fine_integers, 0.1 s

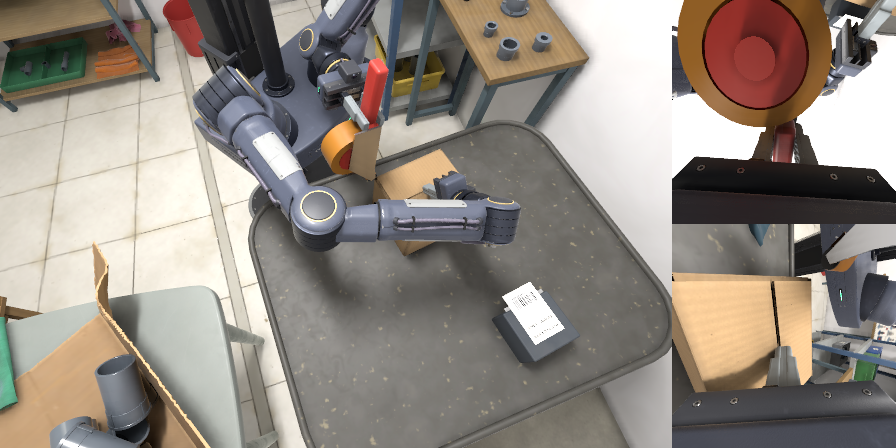R 478 -24 151, -68 31 -67, -61 28 74, 0. L 348 -90 360, 91 -42 0, 41 90 -14, 22. Base. Camera 590 -448 867, -29 28 -91, 77 63 -5
47771,-2376,15069,13596,-21276,-9486,0,34824,-9050,35972,2244,15715,-4494,2188,0,0,0

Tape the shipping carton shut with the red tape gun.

47679,-2334,14853,13620,-21278,-9462,0,34666,-11250,33794,2224,15730,-4651,33,1,2,3
